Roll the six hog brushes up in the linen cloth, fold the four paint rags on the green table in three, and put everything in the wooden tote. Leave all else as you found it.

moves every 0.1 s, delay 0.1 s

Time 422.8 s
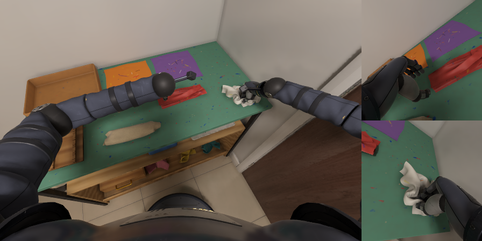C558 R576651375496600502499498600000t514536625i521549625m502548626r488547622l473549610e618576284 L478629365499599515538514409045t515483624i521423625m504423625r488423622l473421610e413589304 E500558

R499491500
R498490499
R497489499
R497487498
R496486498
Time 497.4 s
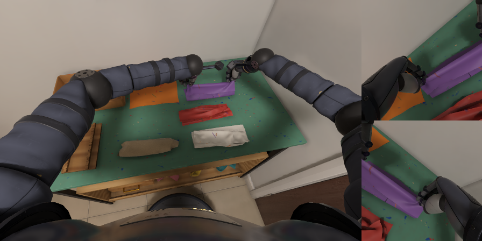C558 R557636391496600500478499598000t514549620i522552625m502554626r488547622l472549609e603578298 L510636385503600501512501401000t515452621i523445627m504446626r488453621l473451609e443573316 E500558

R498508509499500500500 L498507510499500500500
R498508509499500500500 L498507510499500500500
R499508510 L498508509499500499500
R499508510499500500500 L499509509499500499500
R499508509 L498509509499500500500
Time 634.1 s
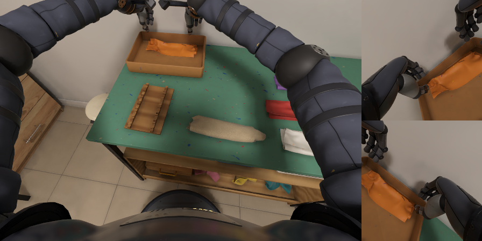C558 R507586414499596528499472596022t515528624i521565626m504566626r488566622l472568610e564559319 L464587419508596527474528408022t515472624i521435625m504434626r488434622l472432609e414546314 E500558

R502500500 L502499500 B500500465
R503500500 L504499500 B500500452
R503500500 B500500442
R502500499 L502500500 B500500435
R501500499 B500500430
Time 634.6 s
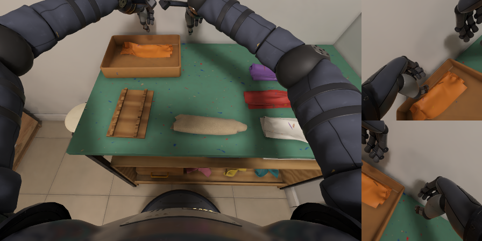C558 R507587414499596528499472596022t515528624i521565626m504566626r488566622l472568610e561559321 L465587419508596527474528408022t515472624i521435625m504434626r488434622l472432609e412546312 E500558

L501500500500501500500 B500500428
B501500429
B501500434
L499499500 B500500441
B500500451
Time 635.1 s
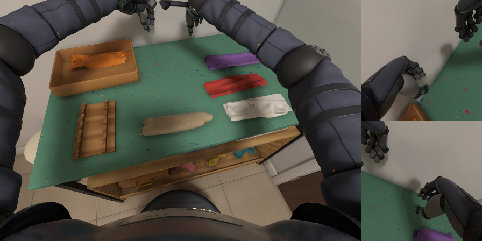C558 R507587414499596528499472596022t515528624i521565626m504566626r488566622l472568610e564559319 L465587419508596527473528408022t515472624i521435625m504434626r488434622l472432609e414546315 E500558

B500500463
R498499500 L498500499 B501500477
R497500500 L497500499 B501500491
R496500500 L496500500500499500500
hold
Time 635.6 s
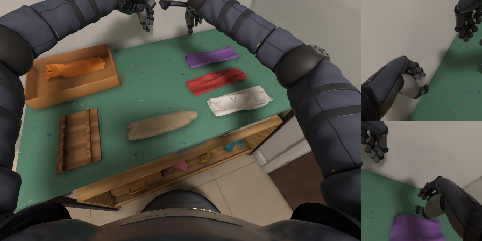C558 R507587414499596528498472596022t515528624i521565626m504566626r488566622l472568610e564559319 L465587419508596527473528408022t515472624i521435625m504434626r488434622l472432609e413546314 E500558

hold
hold
hold
hold
R509501500499498500500t500496500i500504500m500504500r500504500l500504500 L509501496499498500500t500504500i500496500m500496500r500496500l500496500
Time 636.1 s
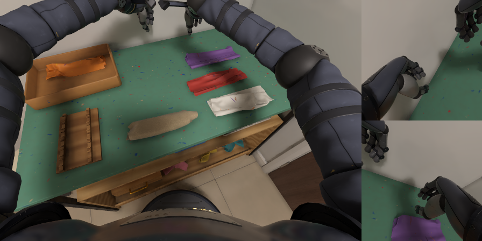C558 R507587414499596528499472596022t515528624i521565626m504566626r488566622l472568610e564559319 L464586419508596527474528408022t515472624i521435625m504434626r488434622l472432609e414546314 E500558

R519503500498495500500 L519503493498495500500
R528505500498493500500 L529505490498493500500
R532506500498491500500 L533506488498492500500
R533506500497491500500 L535506487497491500500
R534506501496491499500 L536506487496491500500e527495506
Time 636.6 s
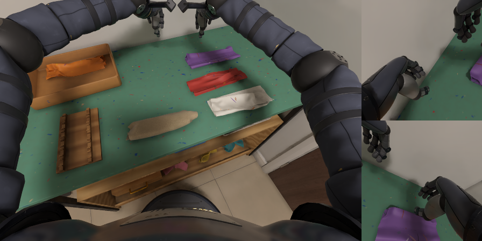C558 R517589414497597525489475596030t515524624i521569626m504570626r488570622l472572610e573561317 L475589415506597525483525405030t515476624i521431625m504431626r488430622l472429609e419545316 E500558

R536506501496490499500 L538506487496491500500e531495506
R537506501497490500500 L538506487497491500500e532497505
R536506500497490500500 L537507486497491500500
R535507500497490500500 L536506486497490500500
R533506501497491499500 L534506487497491500500
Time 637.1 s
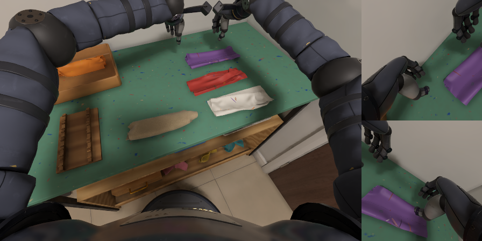C558 R537592414494598518470481594030t515524624i521569626m504570626r488570622l472572610e585562313 L496592408502598519501519402030t515476624i521431625m504430626r488430622l472429609e435543319 E500558

R531506501497492499500 L533506488497492500500
R527505500498493500500 L529505490497493500500
R523504500498494500500 L524504491498494500500e528509498
R519503500498495499500 L519504493498495500500e523512497
R513502500499496499500 L515503495499496500500e520511497
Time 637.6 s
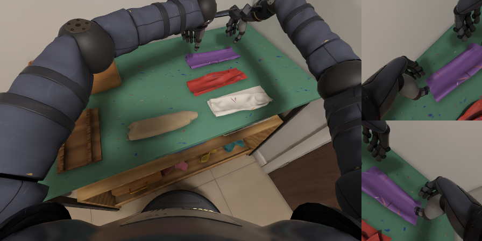C558 R554596414492599511456486589030t515524624i521569626m504570626r488570622l472572610e588563312 L514596401500599514517514402030t515476624i521431625m504430626r488430622l472429609e453547319 E500558

R507501500499497500500 L508502497e511507499
hold
L499500499500500500500
hold
R500502500 L500501499
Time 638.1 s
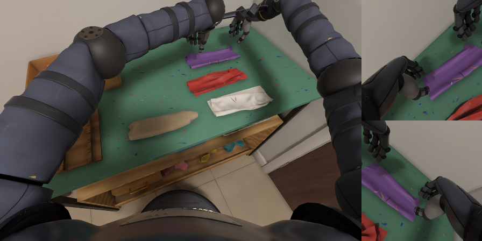C558 R557596414492599510453487587030t515524624i521569626m504570626r488570622l472572610e588562312 L517596400499599513519513403030t515476624i521431625m504430626r488430622l472429609e459549318 E500558

R502508496499500499500 L501507497499500500500
R503515492 L502515493498501500500
R504522491498500499500 L503522490498501500500
R504526491e509510494 L503525491498501500500
R503525493499500499500 L502526493
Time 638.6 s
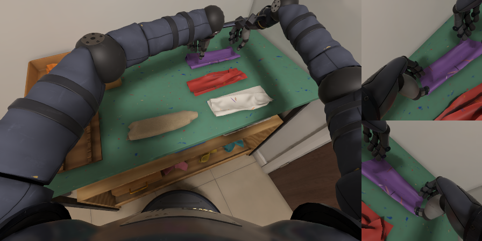C558 R558604411494599508453490587030t515524624i521569626m504570626r488570622l472572610e590565311 L518604397499599510518510402030t515476624i521431625m504430626r488430622l472429609e458552318 E500558

R502523495 L502523495
R501520498 L501520497
R500517499 L501516499
R499512499 L500513499
R500509499 L500509500e500510498
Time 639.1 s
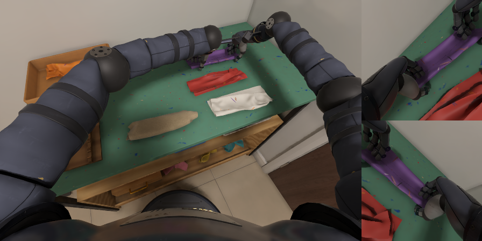C558 R559615409494600507452491587030t515524624i521569626m504570626r488570622l472572610e592570308 L519615395499600510518509402030t515476624i521431625m504430626r488430622l472429609e458559318 E500558

hold
hold
hold
R499502502t501504501i500495500m500495500r500496500l500496500 L499502502t500496500i500504500m500505500r500504500l500504500
R499502504i500494500m500494500r500495500l500495500 L498502504t500495500i500505500r500505500l500505500
R498502505t500506500i500494500m500494500r500495500 L498502505m500506500r500505500l500505500
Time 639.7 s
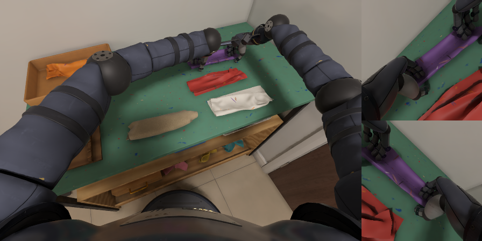C558 R559616410494600507452491587029t515524624i521568626m504569626r488569622l472571610e591571309 L519616395500600510518510402029t515476624i521432625m504431626r488431622l472429609e458561318 E500558

R498503506t500504499i500499499m500498499r500494500l500494500 L498503506t500495500i500504500m500504500r500504500l500504500
R498503506t500512497i500495499m500497499r500492500l500492500 L498502506t500497500i500501500m500501500r500504500l500503500
R498503505t501518495i500492498m500496498 L497503506500500500500t501490498i500504499m500502499r500506500l500506500
R498502504t502525491i500488496m500493497 Lt502480494i500509497m500505498r500506500l500506500
Rt503523491i500488496m500494498 Lt503473491i500513496m500507497
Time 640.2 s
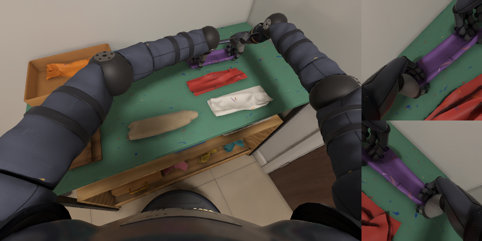C558 R558617412494600507452491587011t515535623i521560625m504562625r488559622l472561610e588571311 L518616397500600509518509402021t515473625i521437625m504437625r488439622l472436609e460561317 E500558

Rt501511496i500493498r500499500l500499500 L500501501t501484495i500508498
Rt501506498i499495498m500499500r500499500l500499500 Lt500495498i500503499m500503499r500502500l501502500
Rt500502500i499495499m500500501r500497500l500497500 Lt500498500i499503500m500501501
Rt500499501i499497499 Lt499501501i499502500r500502500l500502500
Rt500496502i500498500m500501501 Lt499502501i500501500r500502500
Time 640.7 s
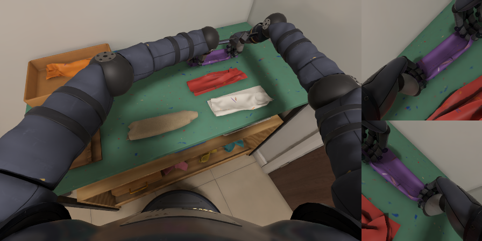C558 R558617412494600507452491587000t516544620i521558624m504557624r488556622l472558610e587570311 L518617398500600509518509402000t517458621i521444624m504442624r488444622l473442609e460562317 E500558

Rm500500501r500498500l501498500 Lt499502501r500503500l500502500
Rt500497502 Lt499502501m500501500l500502500
Rt500497501 Lt499503501i500499501
Rt500497501 Lt500503501m500500501
Rt500497501i500500501r500499500l500499500 Lt500503501l500501500
Ri500501501 Lr500501500
Rt500498501
